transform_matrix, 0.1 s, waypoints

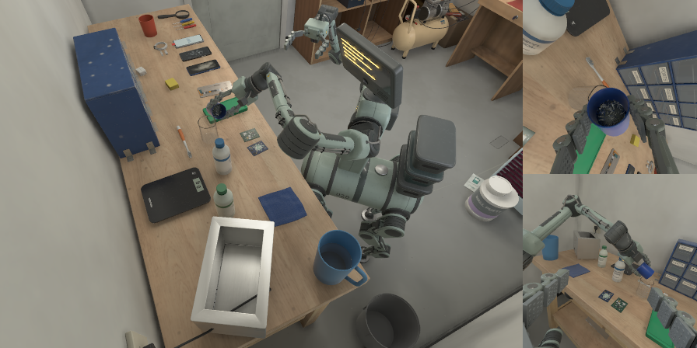R 379 -59 285, 18 97 -18, 98 -19 -4, 116. L 602 219 168, 72 27 -63, 60 20 77, 54. Camera 160 951 943, 20 -54 -82, -94 -35 0
right matrix: 0.077 0.981 0.179 0.379 0.164 -0.190 0.968 -0.059 0.983 -0.045 -0.176 0.285; gripper: 0.116
left matrix: -0.335 0.602 0.725 0.602 0.942 0.199 0.270 0.219 0.018 0.773 -0.634 0.168; gripper: 0.054

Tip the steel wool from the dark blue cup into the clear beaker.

right matrix: 0.077 0.981 0.179 0.379 0.164 -0.189 0.968 -0.060 0.983 -0.045 -0.175 0.285
left matrix: -0.328 0.491 0.807 0.638 0.937 0.278 0.212 0.210 -0.120 0.826 -0.552 0.168; gripper: 0.044
